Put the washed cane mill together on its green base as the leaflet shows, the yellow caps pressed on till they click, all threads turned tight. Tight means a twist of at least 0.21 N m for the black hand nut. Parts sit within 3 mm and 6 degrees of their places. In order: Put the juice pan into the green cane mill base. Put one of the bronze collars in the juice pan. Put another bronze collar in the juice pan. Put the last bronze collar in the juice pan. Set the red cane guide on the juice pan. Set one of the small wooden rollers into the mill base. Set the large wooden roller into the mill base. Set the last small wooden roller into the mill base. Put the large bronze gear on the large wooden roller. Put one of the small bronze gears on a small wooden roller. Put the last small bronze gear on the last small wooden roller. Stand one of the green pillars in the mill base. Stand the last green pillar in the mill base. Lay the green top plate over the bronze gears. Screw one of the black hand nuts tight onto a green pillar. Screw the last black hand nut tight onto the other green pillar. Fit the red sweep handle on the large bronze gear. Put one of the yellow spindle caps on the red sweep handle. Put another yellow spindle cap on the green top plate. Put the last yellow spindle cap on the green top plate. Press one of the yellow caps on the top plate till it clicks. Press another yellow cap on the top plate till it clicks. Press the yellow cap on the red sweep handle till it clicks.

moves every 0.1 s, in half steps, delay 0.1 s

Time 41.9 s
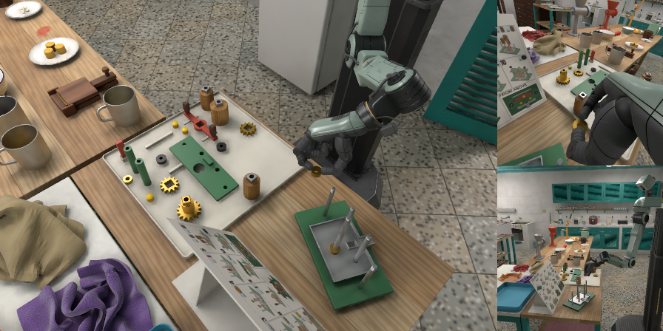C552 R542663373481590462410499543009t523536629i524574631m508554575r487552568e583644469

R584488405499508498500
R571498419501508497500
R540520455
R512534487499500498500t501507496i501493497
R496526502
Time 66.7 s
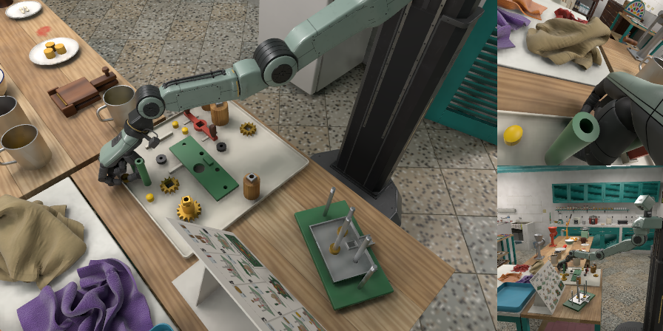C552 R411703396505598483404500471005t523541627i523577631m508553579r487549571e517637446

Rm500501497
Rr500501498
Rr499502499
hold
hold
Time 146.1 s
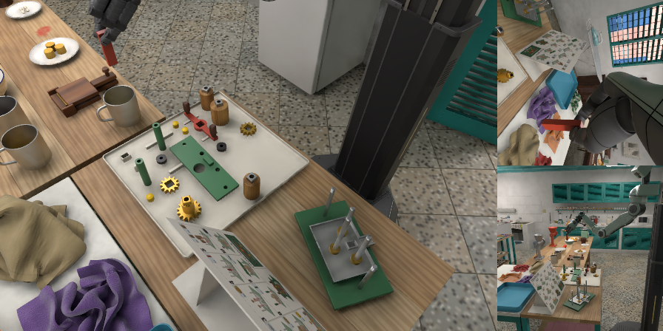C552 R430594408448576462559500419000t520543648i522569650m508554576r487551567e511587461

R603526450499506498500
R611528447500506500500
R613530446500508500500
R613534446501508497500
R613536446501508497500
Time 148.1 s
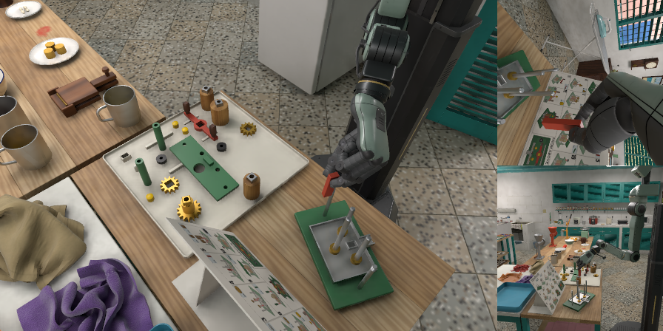C552 R545642354439577480532500405000t521543648i522569650m508554576r487552567e593627468

R589564457499506498500
R576582463499506498500
R555596474
R526602488
R505592497
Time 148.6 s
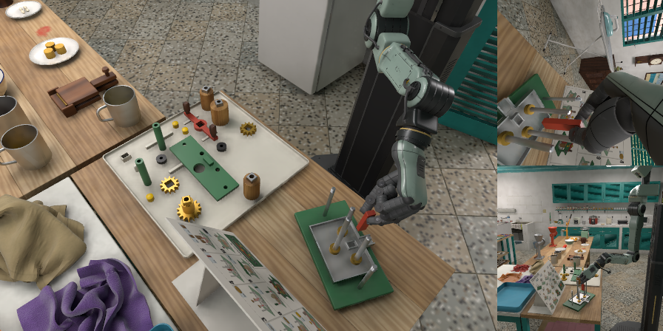C552 R565663345438576483527501404000t521543648i522569650m508554576r487552567e593627468

R498570501
R497544502
hold
R500504500
R500500500
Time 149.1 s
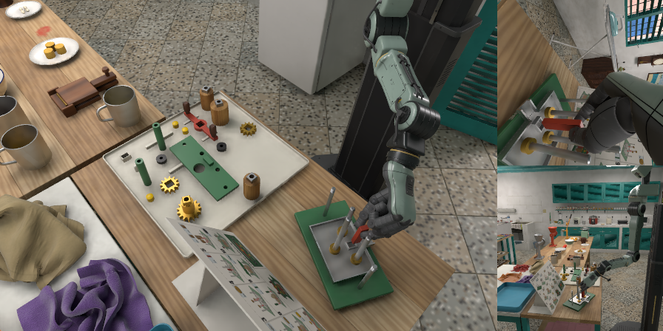C552 R565676345438577483527500404000t521543648i522569650m508554576r487552567e593627469

hold
R498500501499500498500t500511497i502488496
R497504502494498499500
R494506506493496500500
R494508506
R495508503496498501500
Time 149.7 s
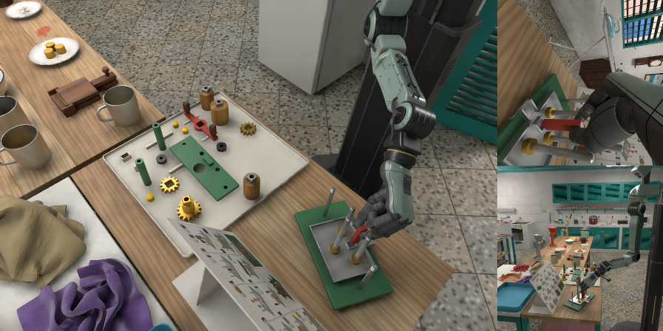C552 R565677345439576479529497404000t520543648i522569650m508554576r487552567e593627471

R497510502
R498512501
R500510500
R500510500
R501512502
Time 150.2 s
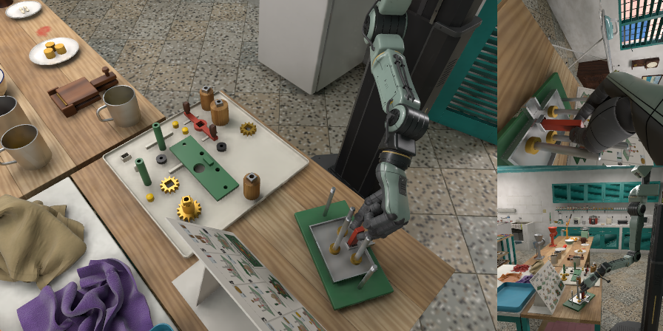C552 R564680345439576477529495405000t519544648i522569650m508554576r487552567e593627472

R500500500500500500500
hold
hold
Rt503511497
R501498502
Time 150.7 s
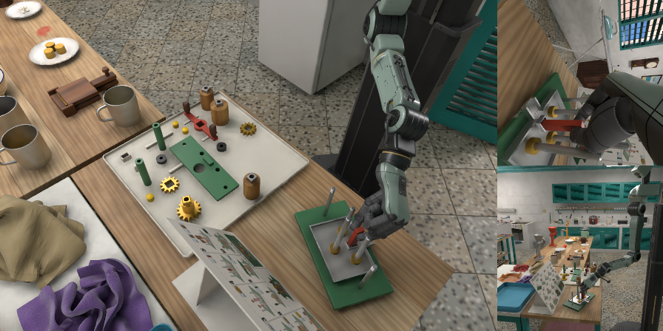C552 R564680345439576477530495405000t519544648i522569650m508554576r487552567e593627472

hold
R500500500
R500504500
R499508503
R501510504502500499500
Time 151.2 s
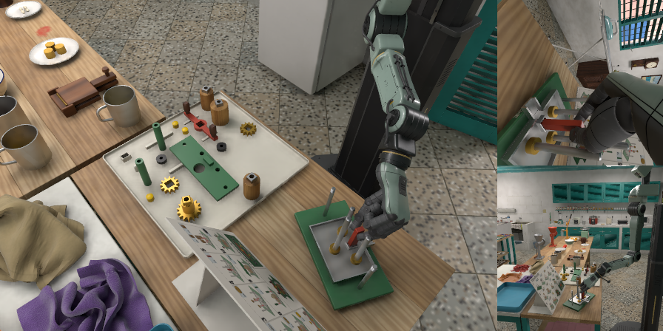C552 R564680345439576477530495405000t519543648i522569650m508554576r487552567e593627472

R501514504
Rt505511497
hold
hold
R499502503
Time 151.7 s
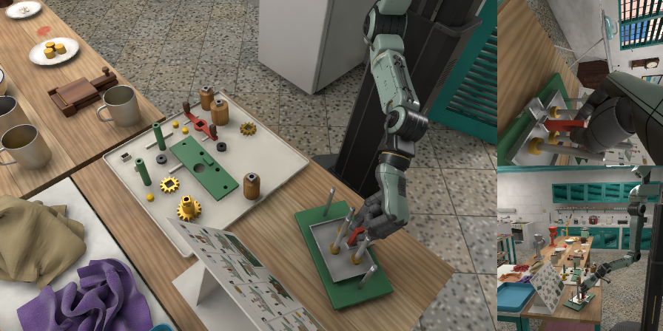C552 R564681345439576477530495405000t519544648i522569650m508554576r487552567e593627472

R501496502
R501496497502506499500
R500496493500512500500
R499498496500510500500
R501498497
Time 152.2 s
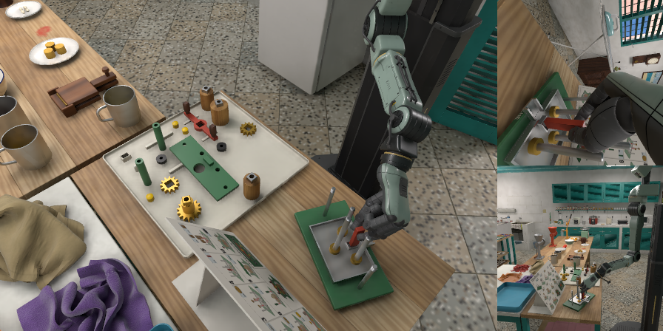C552 R564680345438576480525495403000t521543649i522569650m508554576r487552567e593627470

hold
hold
hold
R499500503499496503500
R499500503501492504500
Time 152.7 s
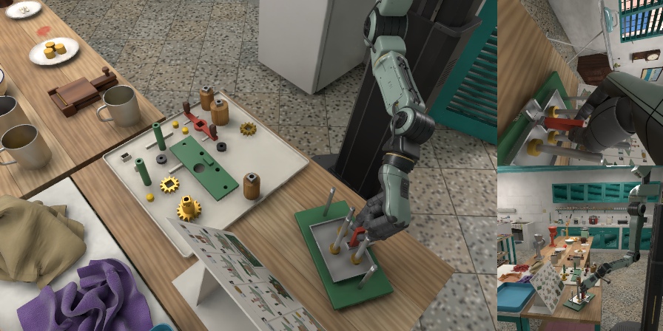C552 R564680345438576481524495403000t521543649i522569650m508554576r487552567e593627470

R499498503501492504500
R499498503501494504500
R499504503
R500506500
R500506500
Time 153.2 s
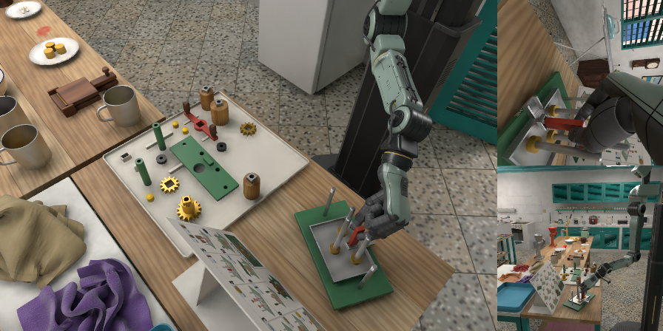C552 R564680345436574478529497404000t521543649i522569650m508554576r487552567e593627471

R500504500
hold
hold
hold
R502504499t501512496i501489496
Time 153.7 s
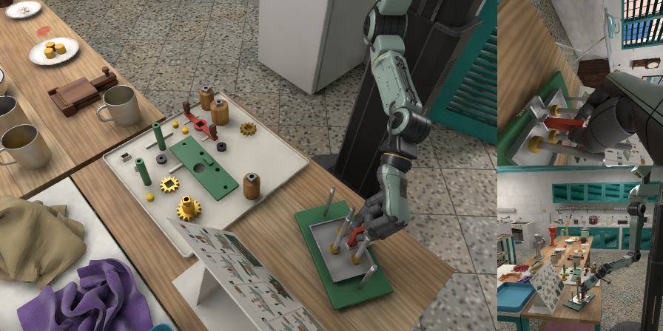C552 R564681345436574478529497404000t521543649i522569650m508554576r487552567e593627471

R502506499
R500508500
R500510500
hold
R501502502
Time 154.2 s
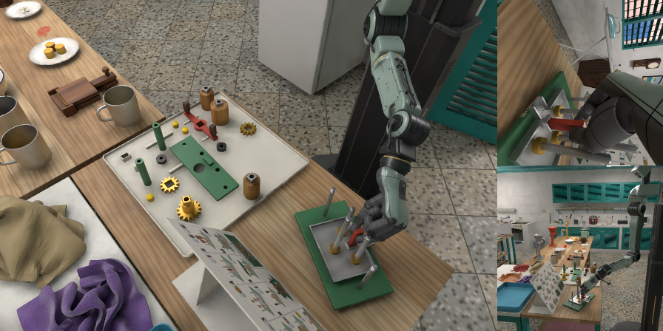C552 R564683345436574478529497404000t520543648i522569650m508554576r487552567e593627471

hold
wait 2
Rt501506498i501494498
R498500501t501500500i500499500
Rt500499500i500501500
hold
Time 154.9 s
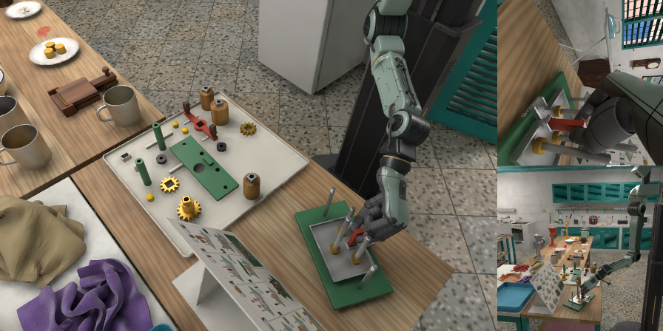C552 R564683345436574478529497404000t520543648i521570650m508554576r487552567e593627471

Rt500499500i500501500
R500496500i500501500
R500472500t500495500i499505500m500500501r500500501
R499448498t500494500i499506500m500501504r500498505
R500432500t500495500i499505500m500498508r500499506
